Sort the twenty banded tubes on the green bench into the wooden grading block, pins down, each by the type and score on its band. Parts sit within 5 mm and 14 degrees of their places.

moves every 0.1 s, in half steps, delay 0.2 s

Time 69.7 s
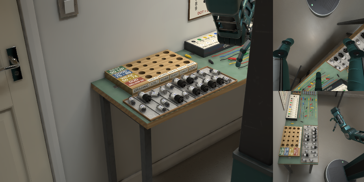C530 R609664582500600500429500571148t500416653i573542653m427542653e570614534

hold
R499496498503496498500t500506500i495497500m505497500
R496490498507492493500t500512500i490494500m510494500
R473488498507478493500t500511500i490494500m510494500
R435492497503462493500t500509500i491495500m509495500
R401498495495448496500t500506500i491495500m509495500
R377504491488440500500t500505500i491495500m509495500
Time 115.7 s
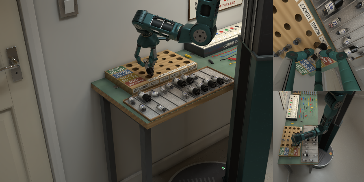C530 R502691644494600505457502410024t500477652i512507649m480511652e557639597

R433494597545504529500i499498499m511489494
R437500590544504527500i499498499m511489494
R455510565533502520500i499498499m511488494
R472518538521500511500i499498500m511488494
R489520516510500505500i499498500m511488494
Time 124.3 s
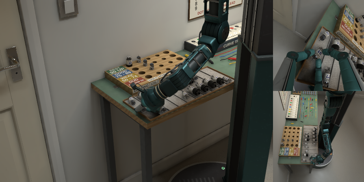C530 R497711580467571562579485559027t500478652i519511652m481511652e570639599

R498506501t500504500
Rt500501499i499499499m502499499
Rt500504498i496498498m506497497
Ri496497498
Ri496498498
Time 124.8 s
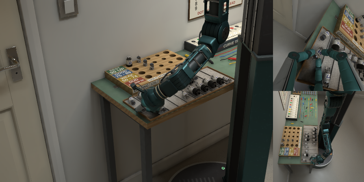C530 R497711580467571562579485559022t500480652i516509652m483510652e569639599

R500496500
R500482500
R498446501494506501500i501501500m504497498
R501416509485516502500t500502499i503502501m503498499
R498406539477534505500
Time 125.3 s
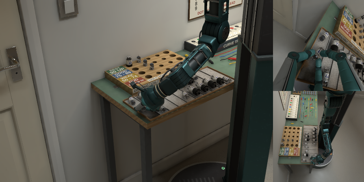C530 R497708580467571562579485559019t500480652i512507649m483510652e570639600

R494414571475552508500m503498499
R493438596474562511500t500504498i499500500m504497498
R492464606478564514500i498499500m505497498
R495480606477566516500t500505498m506496497
R497488603475566520500i497499499m507496497
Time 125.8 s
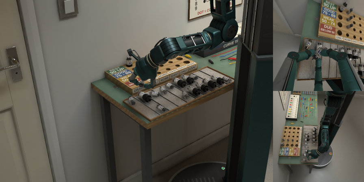C530 R496689593483582555595499530021t500480652i515508650m483510652e578638602

R501494605474566523500
R503496608478566525500
R504498610480566529500
R507498611481566530500
R510500613482566532500
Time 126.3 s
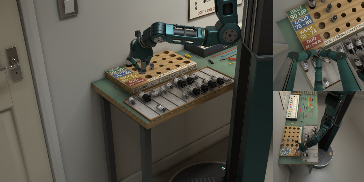C530 R496686624497593537591518463018t500480652i511507649m483510652e580638594

R515500617485566533500
R522502620488566533500
R527502622489566535500
R533502623492566537500
R538504624497566537500
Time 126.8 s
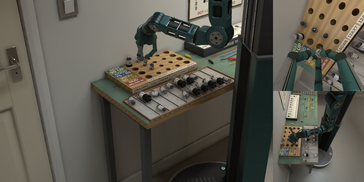C530 R499686654487596525546528416018t500480652i511507649m483510652e572639590

R546508622499566536500
R553512622501566537500
R558520619506564536500
R558528607508558533500
R541540571506538522500
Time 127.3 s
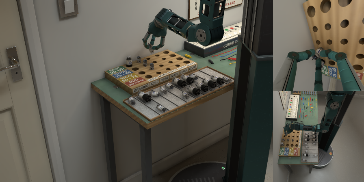C530 R510688687471590533480529406018t500480652i511507649m483510652e563639596

R519546531503518510500
R505536509
R501518502t500504499i501501501m505497498
Rt500502499i503502501m503498498
hold
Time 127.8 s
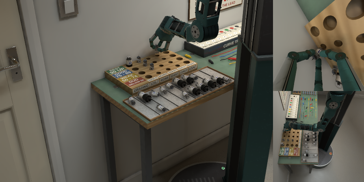C530 R517697700468584543455527415018t500480652i511507649m483510652e560638603

Rt500503499
hold
R499502498
R501512497505500504500
R502520496508500505500
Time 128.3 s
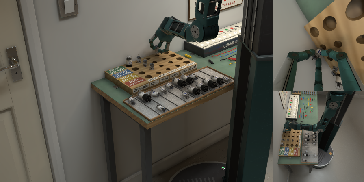C530 R518697700468584543455527415021t500480652i514508650m483510652e559638604

R502520496505500504500
R500512500
R499506503
R499502505
R498504501
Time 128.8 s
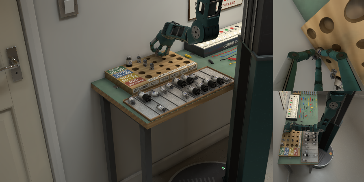C530 R518701699466582546454528416021t500480652i514508650m483510652e560639603

R500506496499500498500
R500508493487500489500
R499506494474502481500
R497502499468500478500
R498504501465500477500
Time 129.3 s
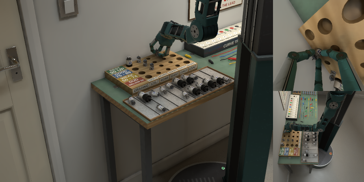C530 R518703699470586541455525414021t500480652i514508650m483510652e559638604

R499504503465500477500
R499504503468500478500
R501502502480500486500
R504502500
R505502497499500498500
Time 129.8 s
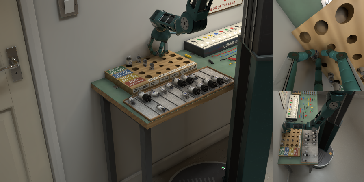C530 R518704698488598516459510409021t500480652i514508650m483510651e551635618

Rm502498499
hold
hold
Rt500502499m502498500
Rt500501500m501499500
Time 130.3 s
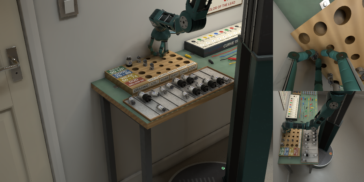C530 R519704698491599512459508409021t500480652i514508650m483510651e550634619

Rt500499500m499500500
Rt500498500i501501500
Rt500498500i502501500m498501500
Rt500497500i503502500m498501500
Rt500497500i504502500m497502500
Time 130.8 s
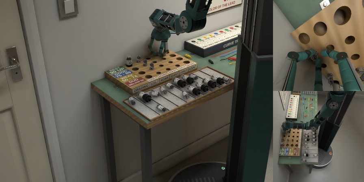C530 R519704698491599513459508409023t500479652i515509650m482510652e550634619

Rt500496500i505503501
Rm497501500
Ri504502501
R500498500i503501501
R499492503i502501501
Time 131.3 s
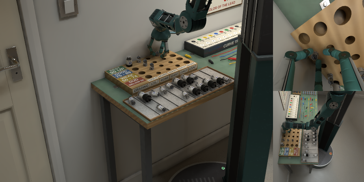C530 R519704698491599513459508409032t500474652i520512651m479512652e550634619

R501484497m499500501
R502466480493500497500
R506454456485500490500
R510470424473500483500
R516498392465500477500
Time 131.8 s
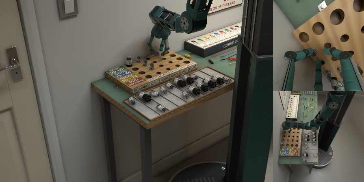C530 R519701696492599511459507409036t500474652i523513652m477513653e550634618

R521512377460498473500
R524512378460498473500
R527508378459500471500
R529502379459500471500
R531498385459500471500
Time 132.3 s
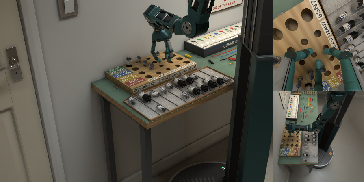C530 R525699666514597479458487410036t500474652i523513652m477513653e551636611

R529496398464500475500
R520502434477500481500
R510508470489500490500
R503508493
hold
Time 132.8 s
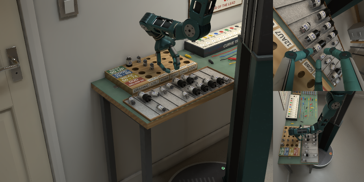C530 R533698641534582454454472416036t500474652i523513652m477513653e552637607

R500500500498500501500
hold
R501504497500500500500t500498500i502501500m499501499
R504518491505498492500
R506534482507498489500m499501500
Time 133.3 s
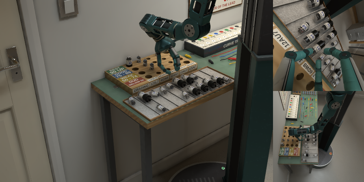C530 R533699640534581453454471416036t500474652i523513652m477513653e552637607

R507542481506500491500
R511540484
R510530489
R506518491
R502510496
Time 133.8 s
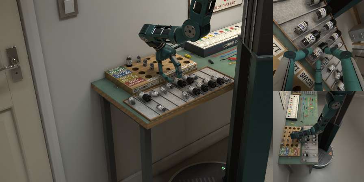C530 R535707637539581456453477415040t500472652i524514652m476514653e552637605

hold
hold
hold
Rt500505500i496497500m504498500
Rt500511500i491495500m508495500
Rt500501499i497498499m502499499
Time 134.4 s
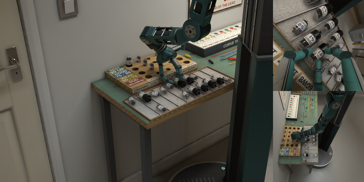C530 R536710636539581456453477415039t500472652i525514652m477514652e552637605

Rt500502498i493496497m505497497
hold
R500502500
hold
Ri495497498
R500498500
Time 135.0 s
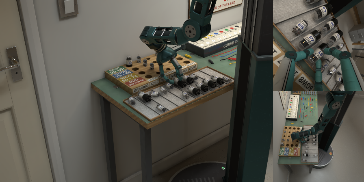C530 R536710636539581456453477415033t500475652i522513652m479512652e552637605

R500490500
R490468503508500502500
R474438511521502504500t500505499i496497499m506496498
R452428522537504510500t500504499i498499500m505497499
R431438533553504517500t500505498i498499499m506496498
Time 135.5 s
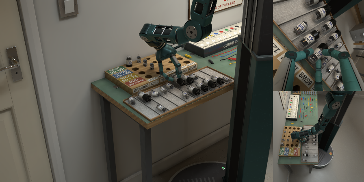C530 R534705637538583460453480414029t500475652i518510650m480512651e553638604

R419456540563504523500t500506498i497498499m508496497
R412468544565502530500t500507497i496498498m509495496
R413476546562500537500t500508497i496497498m510494495
R414482548560498541500t500509497i496497498m512493495
R417486548556496546500t500510496i496498498m512493494
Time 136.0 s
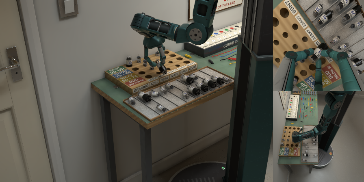C530 R514692647517598507451515414025t500476652i514508649m480511652e554638600

R416490551552492550500
R427498545543490547500i498499499
R447512532529492536500i499499500
R469520519516494523500
R488518507
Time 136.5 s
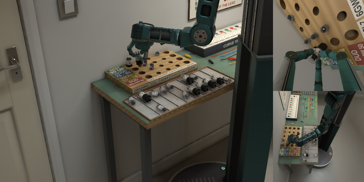C530 R492689661477584549445530422023t500476652i512507648m481511652e557639597

R498510501t500508497i501501501m510493495
Rt500506498i503502502m508494497
Rm508494496
Ri502501500m508494496
Rt500504499i503502501m504496498
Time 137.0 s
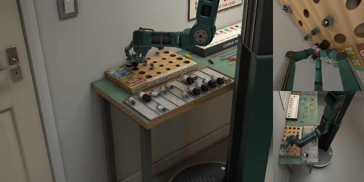C530 R489692662470580552444530422025t500476652i513508649m480511652e557639597

R500502500498500501500m504496498
R501502502497498502500m504496498
R501508502495496503500m504496498
R503518498m504496498
R502522496m504496498
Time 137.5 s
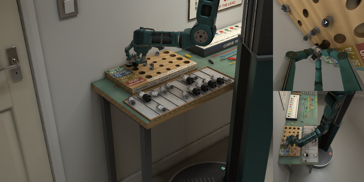C530 R489692662469580551445528422028t500475652i516509650m480511652e557639597

R499518498t500504498m504496498
R497510502m504496498
R496506505m504496498
R499506505m504496498
R501508502m504496498
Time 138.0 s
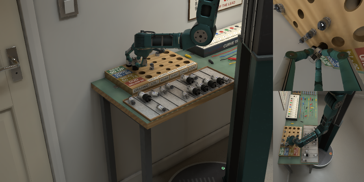C530 R489697662468581549445527421028t500475652i516510650m480511652e557639597

R502510496m504496498
R505508490m504496498
R508506486m504496498
R508506486m504496498
R504506491m504496498
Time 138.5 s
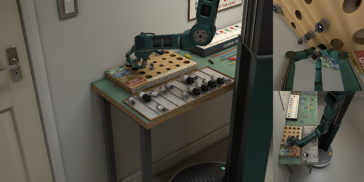C530 R489699662468581549445527421028t500475652i516510650m480511652e557639597

R502504496499500498500m504496498
Rm504496498
Rm504496498
Rm504496498
Rt500502499m502498499
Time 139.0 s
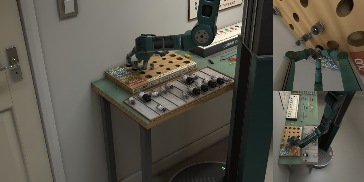C530 R490700660469581549446527421028t500475652i516510650m480511652e558639596

Rt500501500m501500500
Rt500499500i501501500m499500500
Rt500498500i502501500m499501500
Rt500498500i503502500m498501500
Rt500497500i503502500m498501500
Rt500496500i506504501m495503500
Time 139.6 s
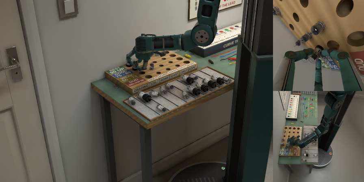C530 R490700660469581549445527421030t500474652i517510650m479512652e558639596

Rt500497500i507504502
hold
hold
R500496500i502501500
R500490500
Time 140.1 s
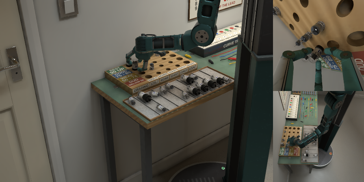C530 R490700660469581549445527421043t500469652i525514652m474515652e558639596

R501476495497500499500
R501454486492500495500
R501450467478498487500
R502464442460494477500
R501484425449492470500
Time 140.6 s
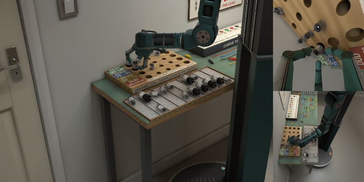C530 R490694659470583547446526420045t500469652i527515652m473515652e559639596

R498498417444492466500
R498508417444492466500
R501514417442492467500
R501516417441492465500
R499518418441492465500
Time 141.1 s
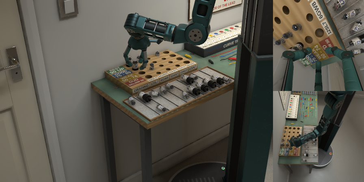C530 R492691638493600506455502411045t500469652i527516652m473515652e551638599

R500520423444494466500
R499526426448494468500
R500524442459496476500
R500520469478498487500
R501514490491500496500
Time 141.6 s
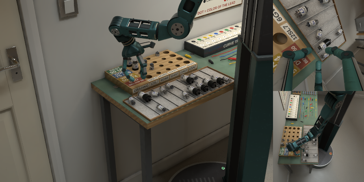C530 R493696616524588458457471415045t500469652i527516652m473515652e534633604

hold
hold
hold
hold
R505518492
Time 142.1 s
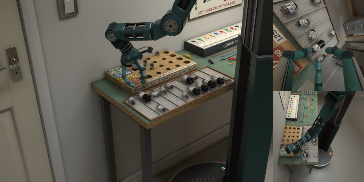C530 R493699611529581449455465418045t500469652i527516652m473515652e529630606

R510536485t500504499i496497499m505497499
R512544481t500502500i499499500m501499500
R508538483t500502500i498499500m502499500
R506530487t500505499i493496498m507496498
R504520491t500501500i499500500m501499500
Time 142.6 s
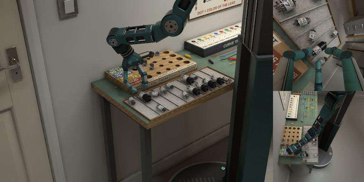C530 R495705609529581449455465418040t500471652i525514652m476514652e530631605

R502510496t500499501i501501501m498501501
hold
hold
hold
Rt500497500
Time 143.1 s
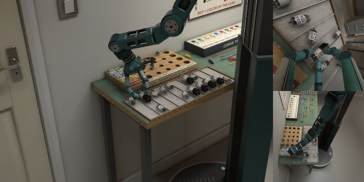C530 R496710607529581449455465418038t500473652i524514652m476514652e529631604

Rt500504500i496497500m505497500
R500502500t500508500i491495500m510494500
Rt500501500i498499499m502499499
Rt500502498i493496497m505497497
Ri493496496
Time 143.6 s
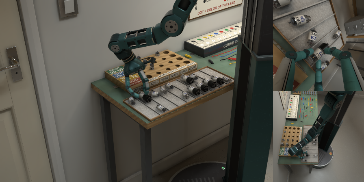C530 R496710607529581449455465418034t500476653i524514653m479512653e529631604

hold
hold
hold
R498498501
R498490501
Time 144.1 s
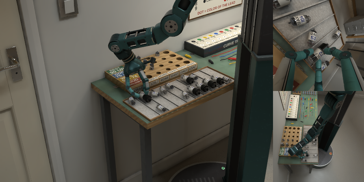C530 R496710607530581449455465418034t500475652i523513652m479512652e529631605

R500468507507500503500i495497499
R501442518516502504500t500506498i495497498m506496497
R506434534531504512500
R511442552547504523500t500507498i496498499m508495497
R509456569558510523500t500508497i496498498m509495496
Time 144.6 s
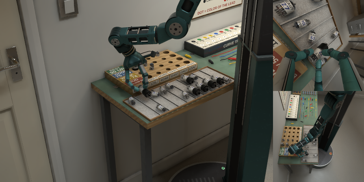C530 R496703609528584454455469416028t500475652i517510650m480512652e534633603

R505464586563520515500i495497498m510494495
R501470593566524516500t500510497i495497498m512493495
R500476592567522522500t500511496
R502482583565516530500i498499499m512492494
R503486578566512535500i499499500m513492494
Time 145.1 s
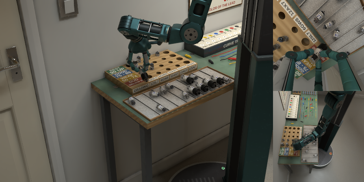C530 R497691632506600506445508417023t500476652i512507648m480511651e547637598

R503496566558508533500
R502512550547506527500
R500520531530502519500
R498516513515500510500t500509496i501501500m510493495
R500510504t500508497i502501501m508493496
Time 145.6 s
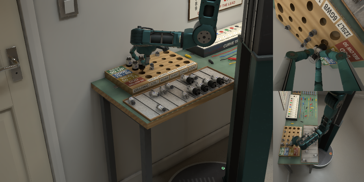C530 R497690650484585551433528431023t500476652i511506648m480511652e558639595

Rt500507497i503502501m508493496
R502500499m508493496
Rt500506498i503502502m505495498
Rt500505498i502501501m504496498
R498502501497500499500m504496498
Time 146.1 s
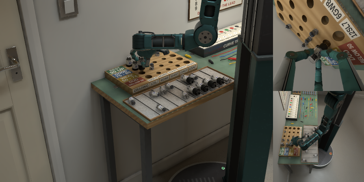C530 R496692652480580556432530433025t500476652i514508649m480511652e560639595

R497506502493502497500m505496498
R498512501493502497500m505495498
R502520499m505495498
R501522497m505495498
R501516497m505495497
